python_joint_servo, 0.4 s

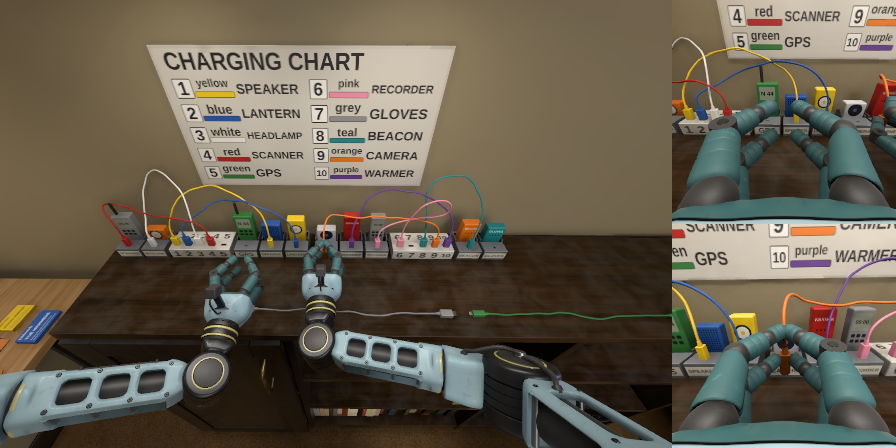R joints 40 10 -85 85 127 77 9, 558 31 93, 100 0 4, 0 -100 0, 0, tips 19 -4 131, 19 5 132, -19 12 131, -19 -10 130. L joints 46 61 -97 125 128 76 22, 496 205 109, 100 0 0, 0 -100 0, 13, tips 19 15 131, 19 -15 131, -19 -15 131, -19 15 131. Torso joints 867. Base. Head 0 43. Camera 136 2 572, 73 0 -68, 0 -100 0
right.servo_j([0.696, 0.172, -1.479, 1.488, 2.209, 1.347, 0.155])
right.gripper.move(0.000)
right.move_thumb(0.019, -0.004, 0.131)
right.move_index(0.019, 0.005, 0.132)
right.move_middle(-0.019, 0.012, 0.131)
right.move_ring(-0.019, -0.010, 0.130)
left.servo_j([0.800, 1.061, -1.687, 2.173, 2.230, 1.327, 0.391])
left.gripper.move(0.013)
left.move_thumb(0.019, 0.015, 0.131)
left.move_index(0.019, -0.015, 0.131)
left.move_middle(-0.019, -0.015, 0.131)
left.move_ring(-0.019, 0.015, 0.131)
torso.move(0.867)
base.move(0.000, 0.000, 0.000)
head.move(0.001, 0.750)

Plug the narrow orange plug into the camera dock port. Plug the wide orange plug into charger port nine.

right.servo_j([0.764, 0.105, -1.443, 1.279, 2.241, 1.217, 0.230])
right.move_thumb(0.019, 0.024, 0.112)
right.move_index(0.019, -0.036, 0.097)
right.move_middle(-0.019, -0.027, 0.101)
right.move_ring(-0.019, 0.029, 0.101)
left.servo_j([0.799, 1.062, -1.688, 2.176, 2.229, 1.329, 0.390])
left.move_ring(-0.019, 0.014, 0.131)
head.move(0.002, 0.750)
